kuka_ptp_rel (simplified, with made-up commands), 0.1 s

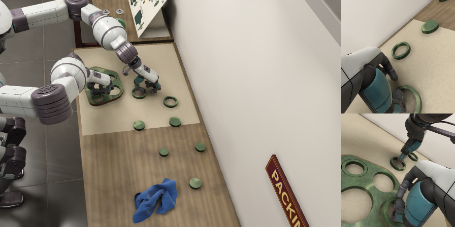R joints -16 139 54 136 60 -71 108, 627 -103 38, 6 0 -100, 99 -13 6, 0, tips 25 44 133, 28 67 136, 9 56 78. L joints 129 21 -90 90 63 -72 61, 849 -97 19, -5 0 -100, -97 23 5, 13, tips 24 -35 133, 26 -82 135, 9 -54 93. Torso joints 266. Base. Camera 490 -1455 1456, 23 62 -75, 97 -24 10

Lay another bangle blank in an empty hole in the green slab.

R: PTP_REL {A1 -0.60, A2 0.05, A3 0.28, A4 0.14, A5 -1.00, A6 -0.82, A7 0.29}
L: PTP_REL {A1 0.07, A2 0.00, A3 0.04, A4 0.00, A5 0.04, A6 -0.05, A7 -0.02}
